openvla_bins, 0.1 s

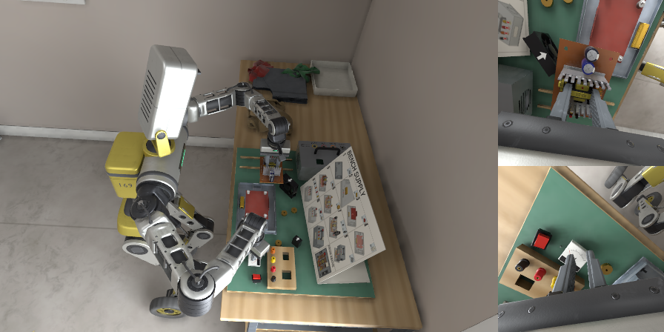R 6 313 1176, -5 64 76, -74 -54 40, 19. L 93 -8 1342, -5 64 77, -100 -6 -2, 30. Base. Camera 1988, 5 -64 -76

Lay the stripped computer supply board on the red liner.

128 128 128 128 128 128 43 119 142 117 128 128 128 0 128 128 128
